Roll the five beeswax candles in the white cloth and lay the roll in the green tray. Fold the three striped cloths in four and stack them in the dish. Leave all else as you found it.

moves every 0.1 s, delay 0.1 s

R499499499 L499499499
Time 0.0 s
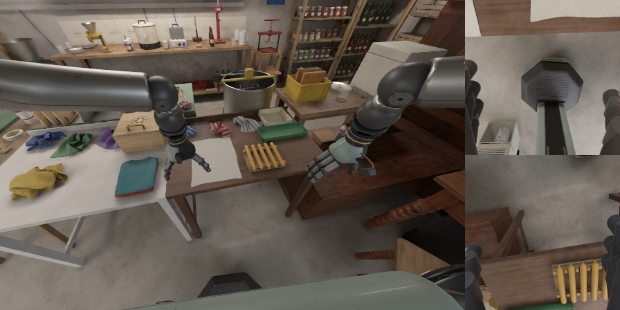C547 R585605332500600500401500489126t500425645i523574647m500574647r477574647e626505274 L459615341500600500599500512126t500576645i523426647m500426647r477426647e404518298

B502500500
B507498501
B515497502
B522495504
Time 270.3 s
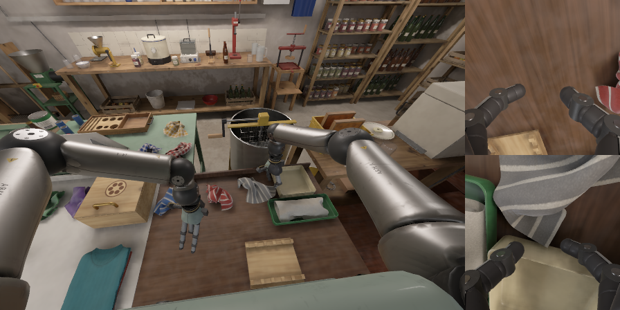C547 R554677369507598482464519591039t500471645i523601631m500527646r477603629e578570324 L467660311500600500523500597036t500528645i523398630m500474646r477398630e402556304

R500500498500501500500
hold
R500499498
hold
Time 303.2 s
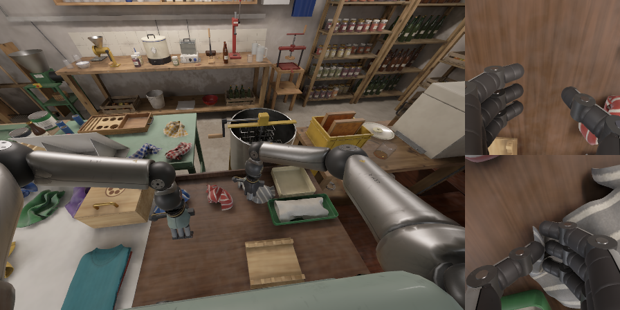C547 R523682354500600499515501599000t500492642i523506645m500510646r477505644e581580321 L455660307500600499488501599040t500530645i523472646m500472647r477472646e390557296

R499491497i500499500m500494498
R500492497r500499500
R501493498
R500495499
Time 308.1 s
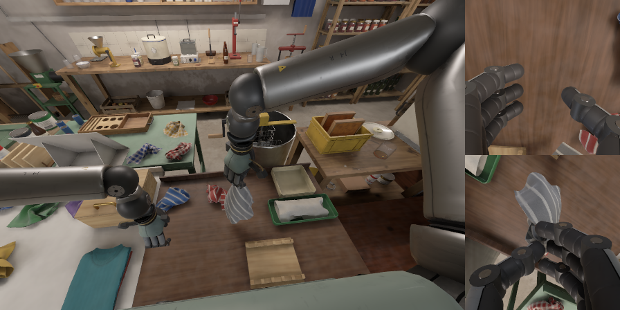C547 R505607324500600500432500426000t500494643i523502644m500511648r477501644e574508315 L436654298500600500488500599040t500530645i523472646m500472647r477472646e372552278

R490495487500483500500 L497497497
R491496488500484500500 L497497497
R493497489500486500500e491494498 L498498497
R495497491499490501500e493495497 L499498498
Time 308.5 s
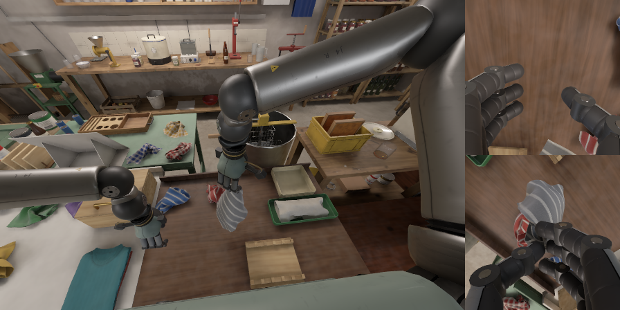C547 R501606319500600500453500412000t500494643i523502644m500511648r477501644e570505314 L434653297500600500488500599040t500530645i523472646m500472647r477472646e371552276

R497498494499493501500e496498499 L499498498
R499498497e497500500 L500499499
Re499502501
R501499499501500500500
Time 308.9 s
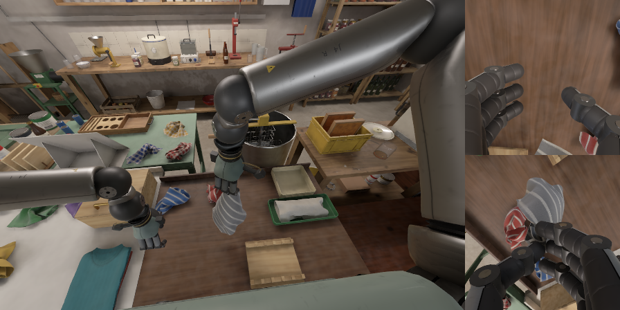C547 R499605317499600499461499408000t500494643i523502644m500511648r477501644e569504314 L433653297500600500488500599040t500530645i523472646m500472647r477472646e371552275

hold
hold
hold
hold
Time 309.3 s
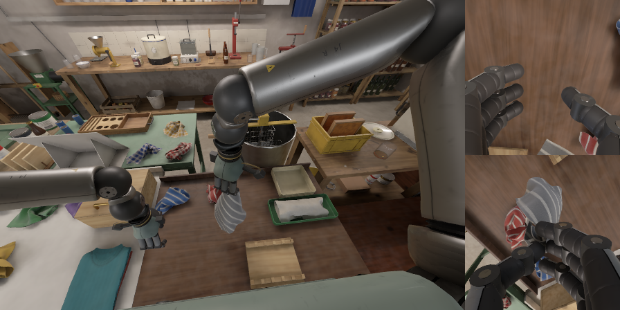C547 R499605317500600500461500408000t500494643i523502644m500511648r477501644e569504314 L433653297500600500488500599040t500530645i523472646m500472647r477472646e371552275

R502500499 L502499499
hold
L502499499
hold
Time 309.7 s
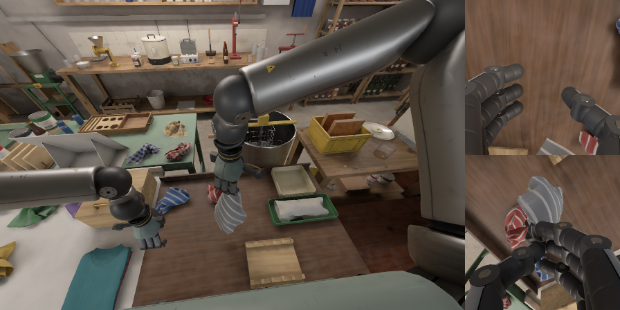C547 R499605317500600500461500408000t500494643i523502644m500511648r477501644e569504314 L434653297500600500488500599040t500530645i523472646m500472647r477472646e371552276

hold
hold
hold
R502499499
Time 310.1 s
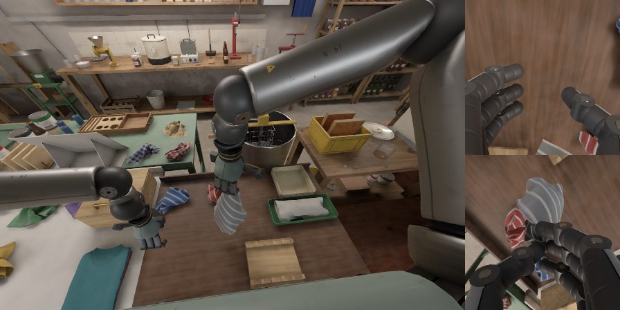C547 R499605317500600500461500408000t500494643i523502644m500511648r477501644e569504314 L434653297500600500488500599040t500530645i523472646m500472647r477472646e371552276

hold
hold
hold
hold
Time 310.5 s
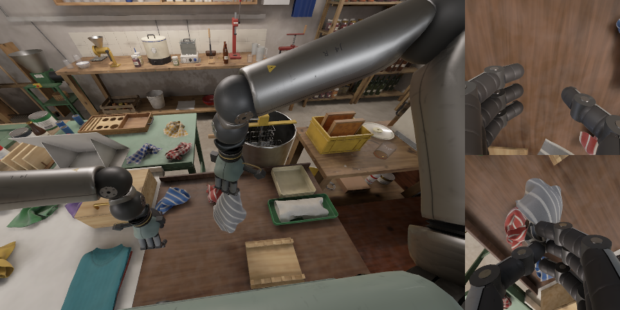C547 R500605317500600500461500408000t500494643i523502644m500511648r477501644e569504314 L434653297500600500488500599040t500530645i523472646m500472647r477472646e371552276

hold
hold
hold
hold
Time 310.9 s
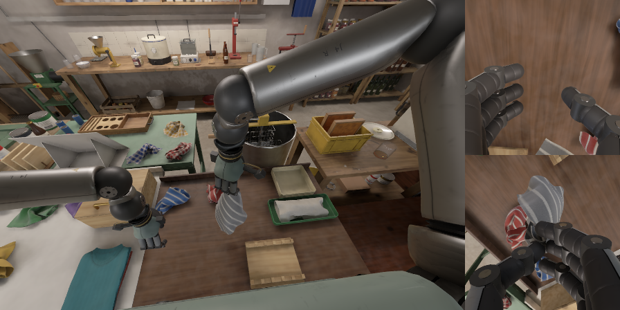C547 R500605317500600500461500408000t500494643i523502644m500511648r477501644e569504314 L434653297500600500488500599040t500530645i523472646m500472647r477472646e371552276

hold
hold
hold
hold
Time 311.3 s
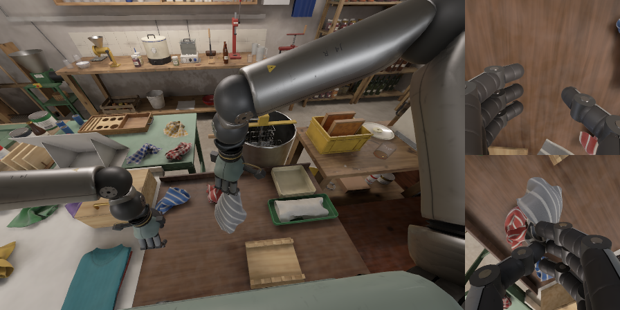C547 R500605317500600500461500408000t500494643i523502644m500511648r477501644e569504314 L434653297500600500488500599040t500530645i523472646m500472647r477472646e371552276

hold
hold
hold
hold
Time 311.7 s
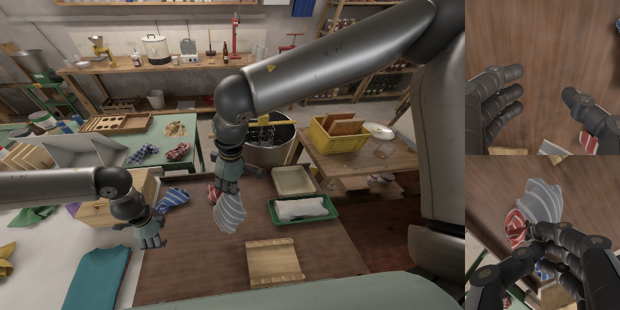C547 R500605317500600500461500408000t500494643i523502644m500511648r477501644e569504314 L434653297500600500488500599040t500530645i523472646m500472647r477472646e371552276

hold
hold
hold
hold
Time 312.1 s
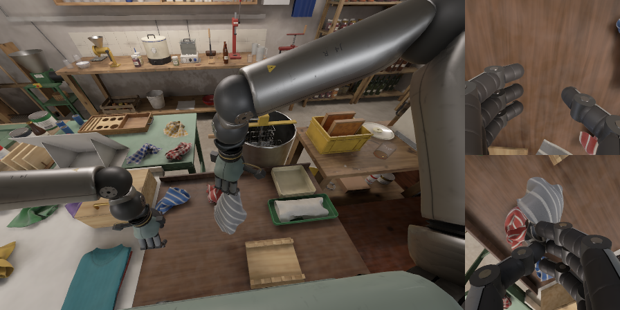C547 R500605317500600500461500408000t500494643i523502644m500511648r477501644e569504314 L434653297500600500488500599040t500530645i523472646m500472647r477472646e371552276

hold
hold
hold
hold
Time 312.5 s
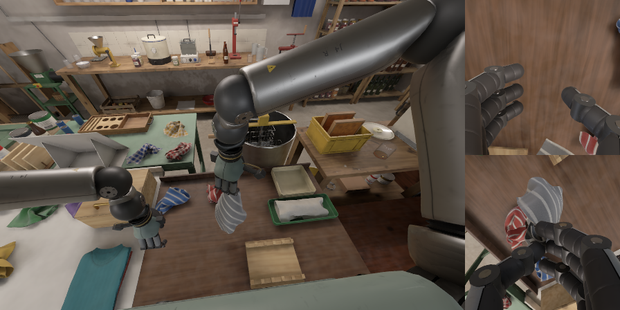C547 R500605317500600500461500408000t500494643i523502644m500511648r477501644e569504314 L434653297500600500488500599040t500530645i523472646m500472647r477472646e371552276

hold
hold
hold
hold
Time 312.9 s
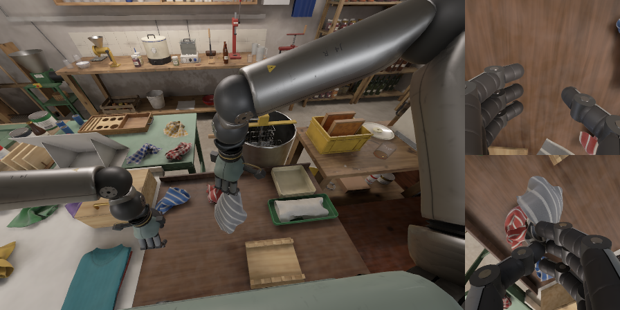C547 R500605317500600500461500408000t500494643i523502644m500511648r477501644e569504314 L434653297500600500488500599040t500530645i523472646m500472647r477472646e371552276

hold
hold
hold
hold
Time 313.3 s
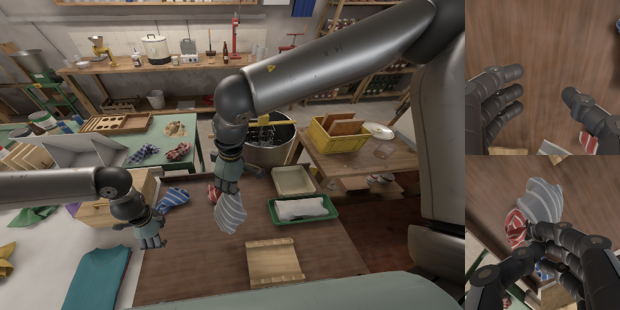C547 R500605317500600500461500408000t500494643i523502644m500511648r477501644e569504314 L434653297500600500488500599040t500530645i523472646m500472647r477472646e371552276

hold
hold
R501500499500498500500 L502499499500500499500t500503500i500497500m500497500r500497500
R501500499500495500500 L503500500500500497500t500505500i500495500m500495500r500495500
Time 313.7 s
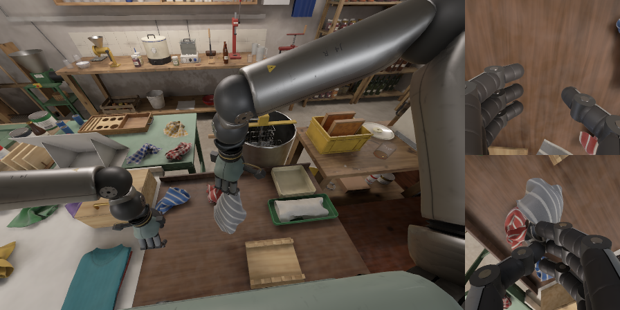C547 R500605317500600500462500408000t500494643i523502644m500511648r477501644e569504314 L434653297501600500488500599041t500530645i523472646m500471647r477472646e370552275

R502499499500492500500 L504501501501500496500
R502499499500490500500 L505501501501500494500
R502499499500488500500 L507501500501500493500
R501499499500486500500 L507502501501500492500
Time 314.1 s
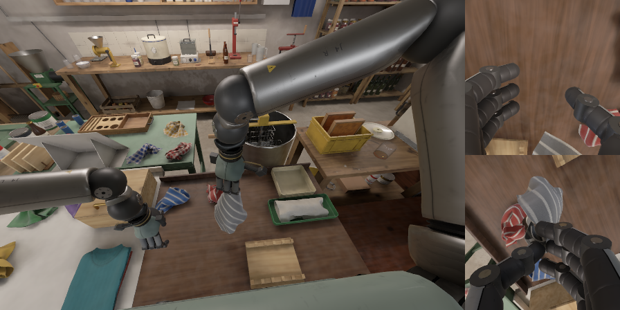C547 R500605318500600500476500403000t500494643i523502644m500511648r477501644e569504314 L436653298509600501488500599049t500534644i523468646m500467647r477467646e368553271

R501499499500485500500 L508503502501500491500
R502499499500485500500 L508502502501500491500
R502499499500486501500 L507502502501500492500
R502500499500486501500e500496497 L507502502501500492500
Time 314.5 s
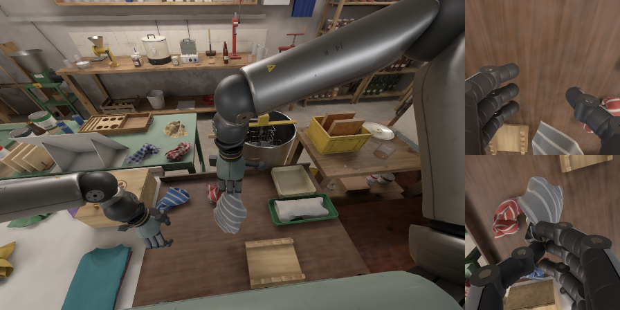C547 R500605318500600500498500400000t500494643i523502644m500511648r477501644e570503313 L439655299522597503488500599050t500534644i523468646m500467647r477467646e365556264

R503500499500485500500 L508502502501500491500
R502499499500485500500 L508502502501500491500
R501499498500486500500 L507502502501500491500
R502499499500486500500 L507503502501500491500
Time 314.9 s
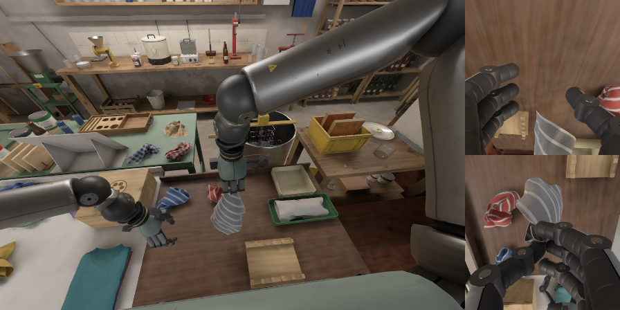C547 R500605318500600500521500402000t500494643i523502644m500511648r477501644e569501312 L442656301535594504488500599050t500534644i523468646m500467647r477467646e362558259

R503499499500486500500 L508503501501500492500
R503499499500486500500 L508502502501500492500
R502500499500485500500 L508502502501500491500
R502500499500485500500 L508503502501500491500
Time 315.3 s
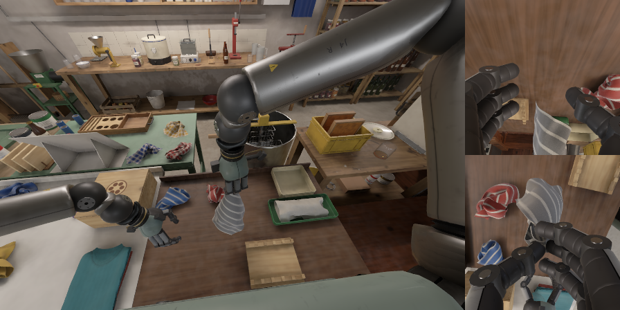C547 R501605318500600499542500409000t500494643i523502644m500511648r477501644e569501312 L446657302547588505489500599050t500534644i523468646m500467647r477467646e361560255

R502499499500486500500 L508503501501499491500
R501499499500486500500 L507502502501499492500e500501499
R501499499500485501500 L507502502501500492500
R502499499500486501500 L508502502501500491500
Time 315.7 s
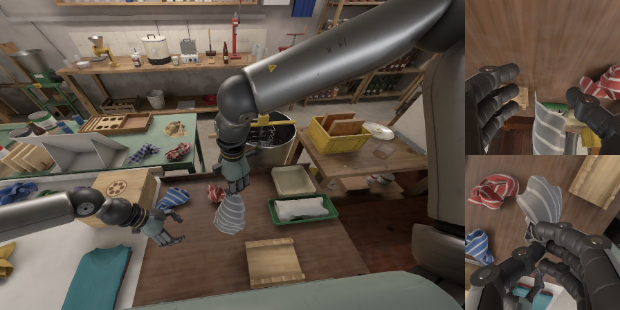C547 R501605318500600499562500421000t500494643i523502644m500511648r477501644e569500311 L449659304558581507488500599050t500534644i523467646m500467647r477467646e361561254

R503499499501486500500 L508503502501500491500
R503499499501485500500e497495496 L508503502501500492500
R502500499500486500500 L508503502501500492500
R502500499500486500500 L507502501501500491500
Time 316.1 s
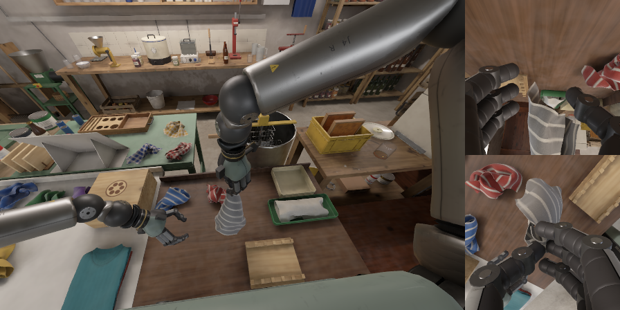C547 R501605318500600500577500436000t500494643i523502644m500511648r477501644e569498310 L452660305568573507488501599050t500534644i523467646m500467647r477467646e361564253

R502499499500487500500 L506502502501500492500
R502499499500489500500 L506502501501500494500
R502499499500492500500 L505501501501500495500
R502499499500494500500 L504501500501499496500
